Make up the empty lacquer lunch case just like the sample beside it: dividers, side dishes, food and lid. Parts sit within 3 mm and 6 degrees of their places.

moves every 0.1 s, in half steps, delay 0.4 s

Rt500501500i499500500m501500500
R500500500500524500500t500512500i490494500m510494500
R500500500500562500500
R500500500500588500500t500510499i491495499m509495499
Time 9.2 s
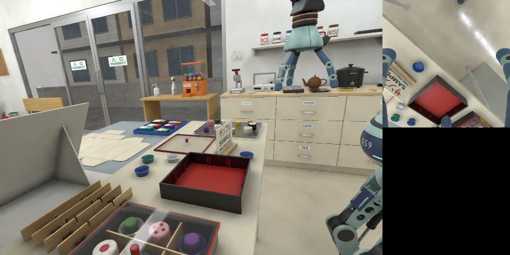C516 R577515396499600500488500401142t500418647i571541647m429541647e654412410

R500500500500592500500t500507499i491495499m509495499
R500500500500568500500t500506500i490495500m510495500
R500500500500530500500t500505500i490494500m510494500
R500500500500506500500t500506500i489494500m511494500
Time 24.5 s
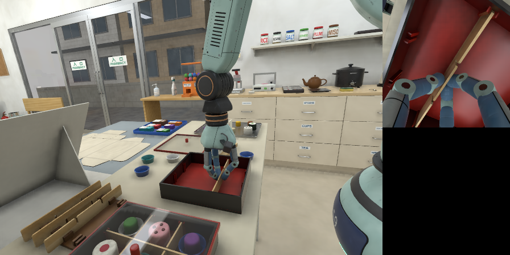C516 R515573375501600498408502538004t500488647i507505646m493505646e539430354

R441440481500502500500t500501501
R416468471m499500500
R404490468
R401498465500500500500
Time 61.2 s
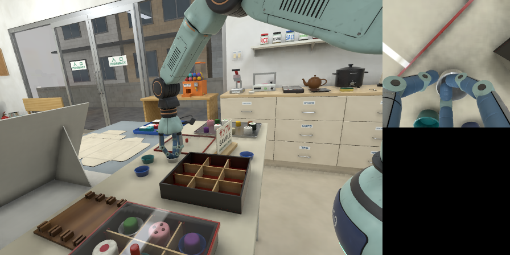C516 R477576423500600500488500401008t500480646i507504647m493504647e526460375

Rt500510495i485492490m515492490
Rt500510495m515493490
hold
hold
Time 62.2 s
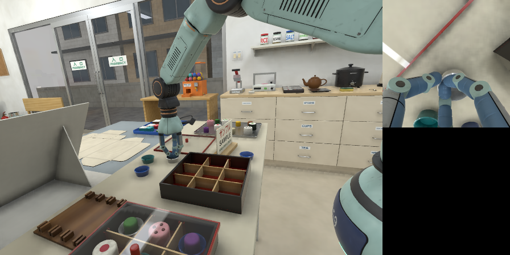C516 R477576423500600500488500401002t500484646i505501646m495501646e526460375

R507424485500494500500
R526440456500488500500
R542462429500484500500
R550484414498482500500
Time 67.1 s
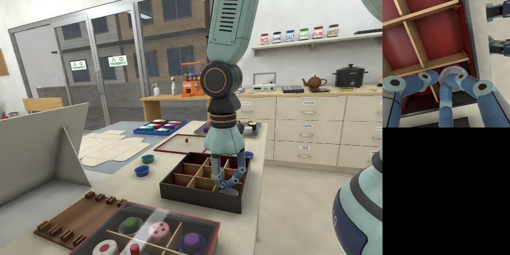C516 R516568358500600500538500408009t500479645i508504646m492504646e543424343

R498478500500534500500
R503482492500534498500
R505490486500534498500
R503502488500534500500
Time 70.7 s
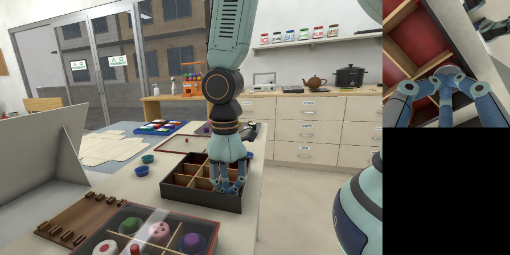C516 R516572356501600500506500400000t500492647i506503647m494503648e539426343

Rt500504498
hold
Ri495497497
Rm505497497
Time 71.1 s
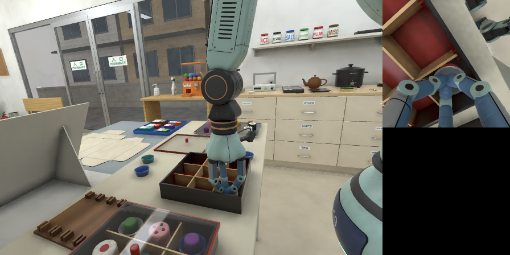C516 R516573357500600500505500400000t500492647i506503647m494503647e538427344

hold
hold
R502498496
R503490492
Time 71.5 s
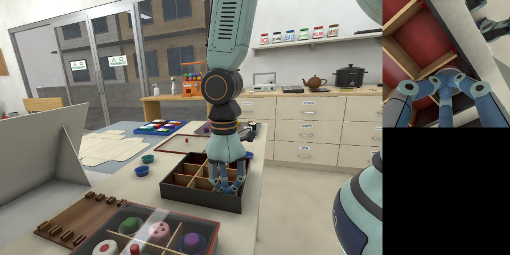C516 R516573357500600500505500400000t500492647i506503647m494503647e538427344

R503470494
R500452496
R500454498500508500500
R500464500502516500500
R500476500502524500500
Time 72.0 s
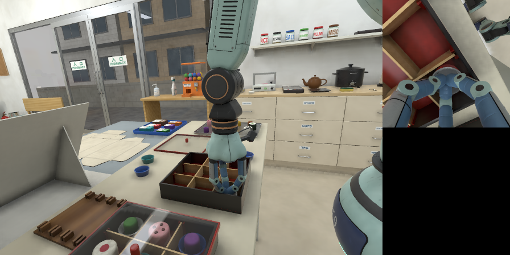C516 R516572356500600500505500400000t500492647i506503647m494503648e539426343

R500486500502532500500
R500492500502536498500
R500492500504536498500
R500490500504538498500
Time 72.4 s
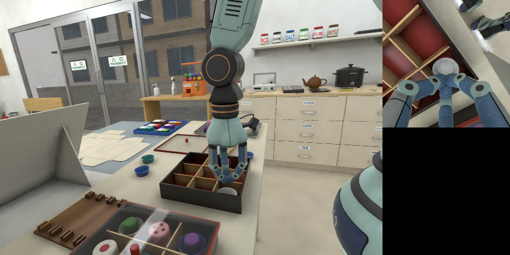C516 R516562356500600501499501400000t500492647i506503647m494503648e547420339

R500490500502538498500
R500490500502536498500
R498490500504536498500
R498490500504536498500
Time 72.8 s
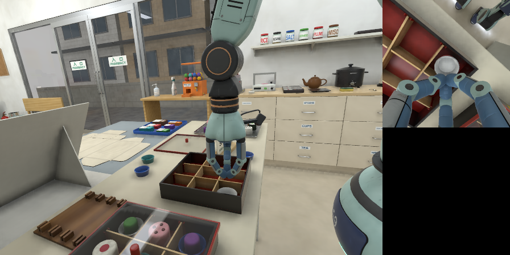C516 R516560356501600503474503404000t500492647i506503647m494503648e549419337

R500492500502538498500i496496497
R500492500502538498500
R500490500502536498500m504497497
R500492498502536496500
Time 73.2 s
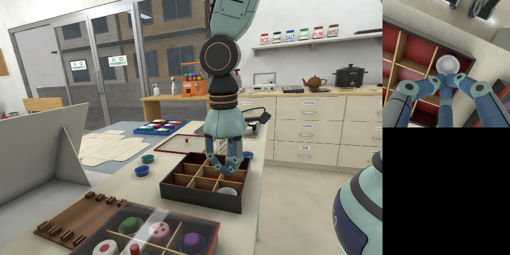C516 R516557356503600505448505415000t500492647i506503647m494503648e551418336

R502496498502536496500
R502502498502536498500
R502506498502536498500
R500508500502538496500
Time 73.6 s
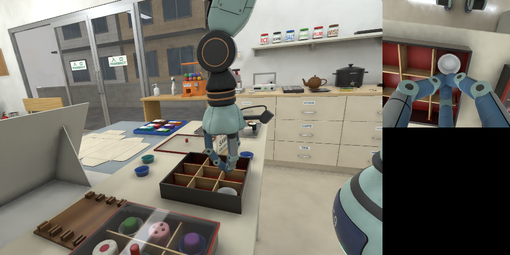C516 R516555356505600505426507433000t500492647i507503647m494503647e552417335

R500510502500536496500
R500510500500536496500
R500510500500536496500
R500510500500536498500
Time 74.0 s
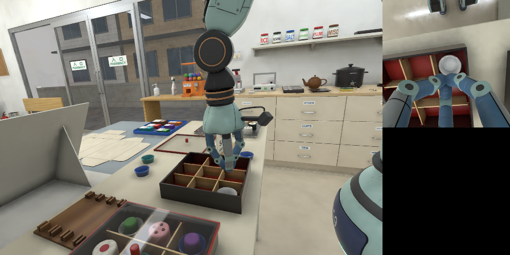C516 R517556355509599505409510459000t500492647i507503647m493503647e550418335

R500508502500538498500
R498508500500538496500
R500510500500536496500
R500510500500536498500t500503498
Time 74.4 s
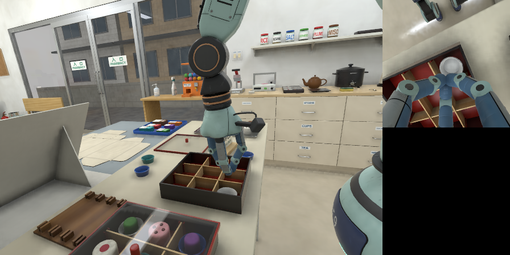C516 R517558356513599502402513482000t500492647i507503647m493503647e547420337

R500510500500536498500i496497497
R500514500500530498500
R500516502498524498500t500504498
R500510502498514498500
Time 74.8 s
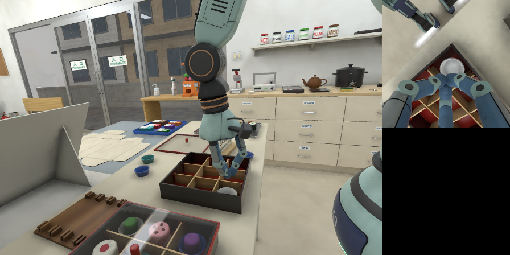C516 R517560356515599498402516511000t500492647i507503647m493503647e545421339

hold
hold
R498516498
R498534498
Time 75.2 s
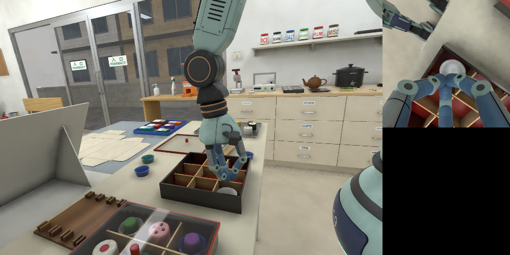C516 R517563356516599494407517533000t500491647i507503647m493503647e542424341

R498538500
R498534500i495497497
R500526500m505497497
R502518500
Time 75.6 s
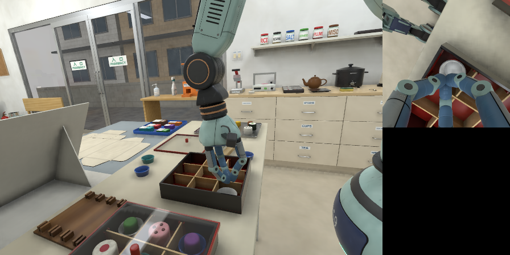C516 R517564356516598494408518535000t500491647i507503647m493503647e541425342

R504510498
R506504497
R506502497
R506500497m505497497
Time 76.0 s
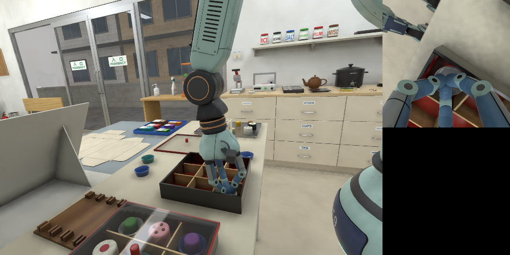C516 R517572355517598493408518535000t500491647i506503647m494503647e535429345

R506500497i496496497
Rm504497497
hold
Ri497497497
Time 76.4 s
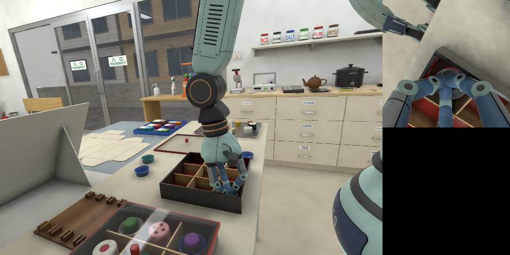C516 R517573355516598493408517535000t500492646i506503647m493503647e535430345

hold
hold
R494498501
R488490503
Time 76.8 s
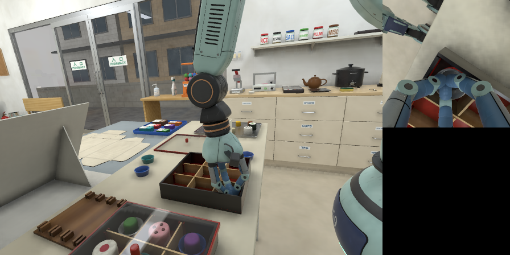C516 R518573355516598493408518535000t500492646i506503647m493503647e535430345

R490470501
R498448504
R512428519502498502500
R523422540502498504500
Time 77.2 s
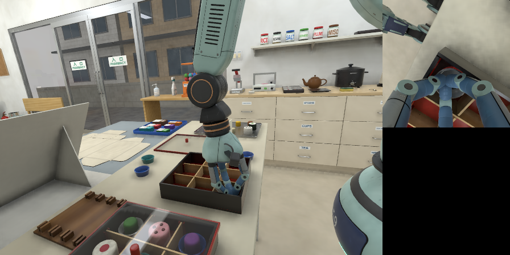C516 R518573355516598493408518535000t500492646i506503646m493503647e535430345

R537444565501496506500
R547476586501496506500i496496498
R552494595503496506500
R552500599503496506500
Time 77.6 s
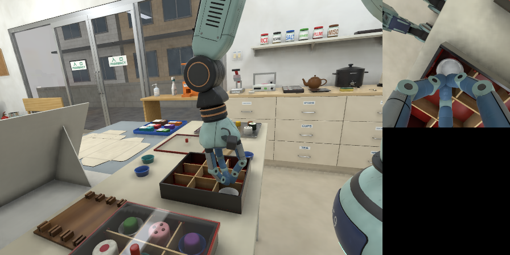C516 R517562357516599494407517534000t500492646i507503646m493503647e543423342

R552502597503494506500
R554502597503494506500
R554502599503496506500
R552504597503496506500
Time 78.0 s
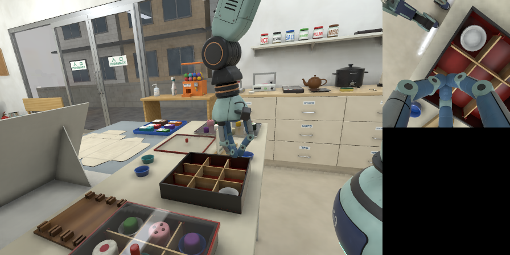C516 R527554374510599496406511532000t500492646i507503646m493503647e554419345

R550516593505496506500
R545530584505496506500
R529544555504496504500
R512550523
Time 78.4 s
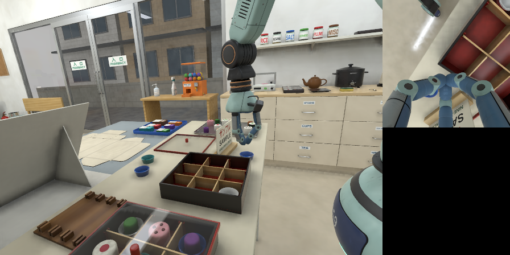C516 R538554395505600497404506528000t500492646i507503647m493503647e559420354

R502532504
R500512500502500500500m504496497
hold
hold
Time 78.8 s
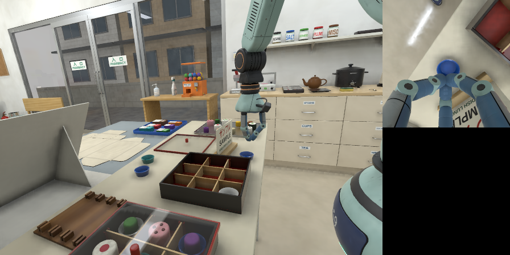C516 R547560412500600499403500525000t500492646i507503647m493503647e561426366

Rt500496499i503501500m497501500
Rm498501500
Rt500496499i502501500
Rt500496499i500501500
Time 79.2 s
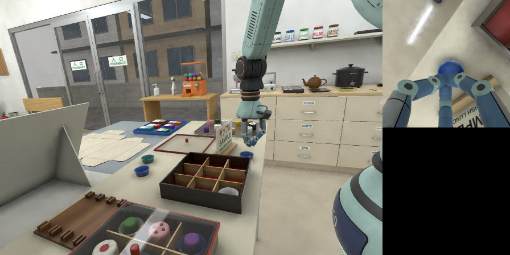C516 R547564413500600500403500525000t500492646i507503646m493503646e560428369

Rt500495500m501501500
Rt500494501
Rt500494502i499500500
hold
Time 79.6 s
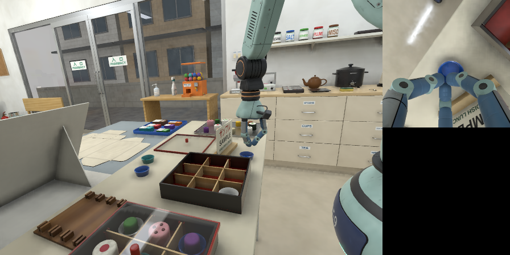C516 R547564413500600500403500525005t500488645i509504646m491503646e560428369

Ri499500500m501500500
Ri499500500
hold
hold
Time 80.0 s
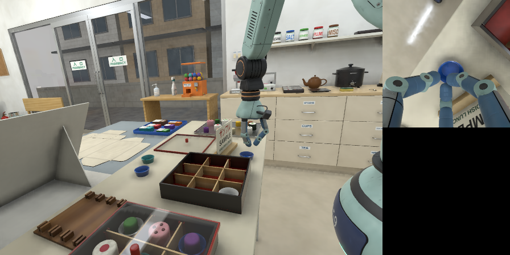C516 R547564413500600500403500525009t500481646i508504646m492504646e560428369

R500518502
R502536502
R502542502
R502538502
R502532500
R500522500
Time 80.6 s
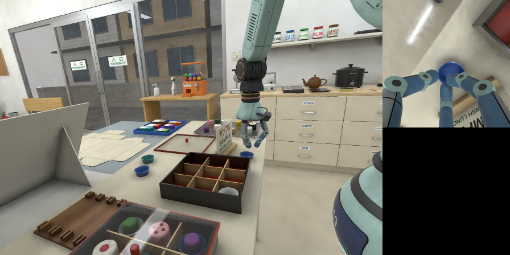C516 R547567413500600500403500525009t500479647i508504647m493504646e560429370

R500512500
hold
hold
Rt500506500i496498500m504498500
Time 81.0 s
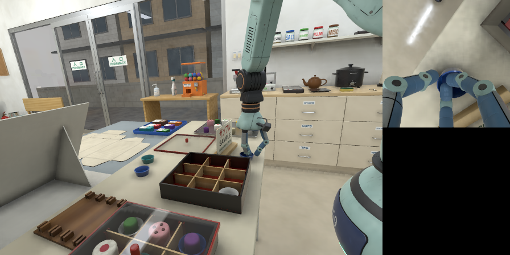C516 R548575413500600500403500525009t500479647i508504647m493504646e557434375

hold
Rt500506500
Rt500503498i495498497m504498497
Rt500506496i490495493m509495493
Rt500510494i486492490m514492490
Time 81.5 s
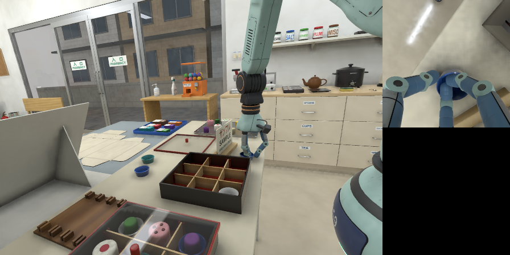C516 R548576413500600500403500525006t500482647i507504647m493504647e557435376

hold
R500496500i486493491
R500484500
R500468500
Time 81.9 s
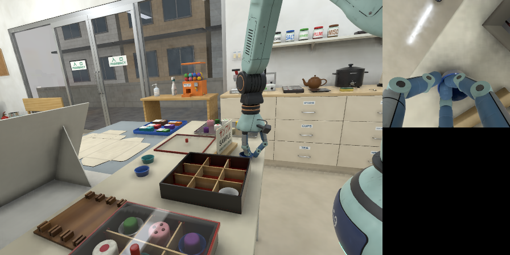C516 R548576413500600500403500525002t500484646i505502646m494502646e557435376

R500442500t500509496
R496422498500498500500
R481414486500492500500
R464424473498486500500
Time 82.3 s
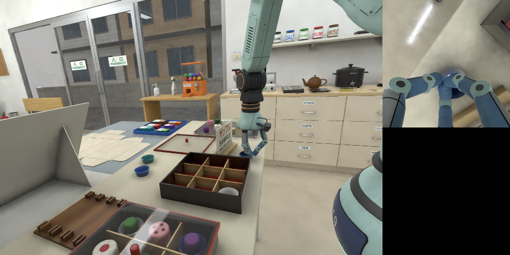C516 R548573413500600500403500525001t500486645i505501646m495502646e557434375

R441450457498480500500
R424480445500478500500
R417494441500476500500
R419498441498476500500
